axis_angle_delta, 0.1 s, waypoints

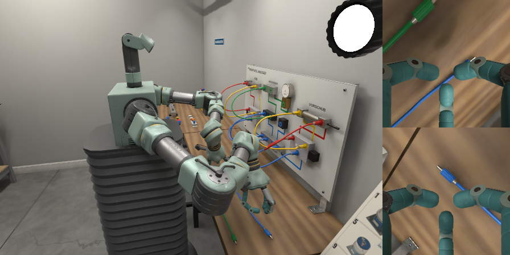R 426 -410 70, 15 -42 -90, -18 88 -44, 20, tips 0 -18 133, 15 9 132, -16 9 132. L 378 -53 49, 25 36 -90, 10 91 39, 20, tips 0 18 133, 15 -9 132, -16 -9 132. Base. Camera 95 -955 610, 16 92 -35, 98 -18 -4

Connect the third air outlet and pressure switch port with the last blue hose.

right position: -0.1 0.0 -1.8; rotation: -0.38 0.47 -0.80 5.8; gripper: 2.1; thumb: 0.0 -0.1 0.0; index: 0.0 0.0 0.0; middle: 0.0 0.1 0.0
left position: 3.3 0.0 -0.2; rotation: 0.48 0.80 0.37 8.9; gripper: 2.0; thumb: 0.0 0.1 0.0; index: 0.1 0.0 0.0; middle: 0.0 0.0 0.0
base: 0.0 0.0 0.0
